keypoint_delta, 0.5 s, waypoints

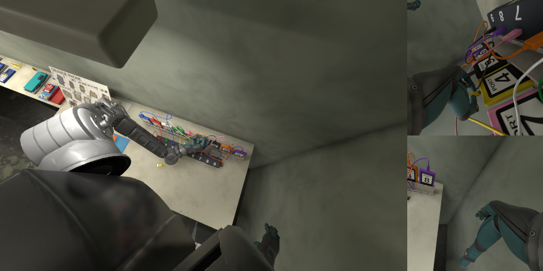R 231 712 -212, -1 100 -1, 80 1 60, 96, tips 15 -12 123, 21 106 124, 4 106 125, -13 107 122. L 2 795 265, 44 9 90, -90 6 43, 0, tips 14 -37 105, 20 -57 109, 7 -45 62, -10 -44 56. Base. Camera 970, 0 95 31, 100 0 0

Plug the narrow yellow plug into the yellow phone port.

R500500500 L486512504519489492517484489t506484491i503517488m500500500r500500500 B500500500
